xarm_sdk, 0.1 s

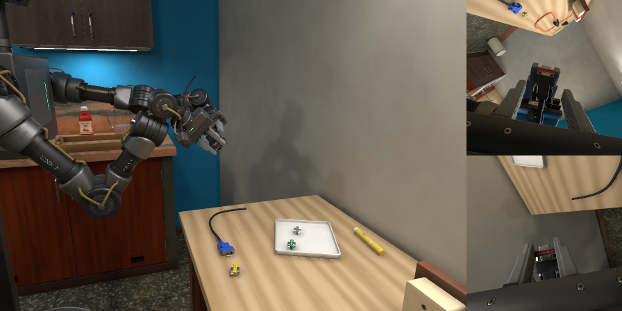R 634 -202 229, 76 13 -64, -65 24 -72, 30. L 635 -146 247, -16 -97 -16, 65 -23 72, 55. Camera 407 -1095 440, 29 92 -25, 96 -30 0
right.set_servo_cartesian([634.2, -201.6, 229.2, -131.7, 15.3, -93.4])
right.set_gripper_position(230)
left.set_servo_cartesian([635.5, -146.1, 247.2, 102.8, 42.4, -0.7])
left.set_gripper_position(423)

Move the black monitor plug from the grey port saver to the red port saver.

right.set_servo_cartesian([634.0, -201.3, 229.2, -131.7, 15.4, -93.4])
right.set_gripper_position(0)
left.set_servo_cartesian([641.3, -110.5, 252.9, 102.8, 42.4, -0.8])
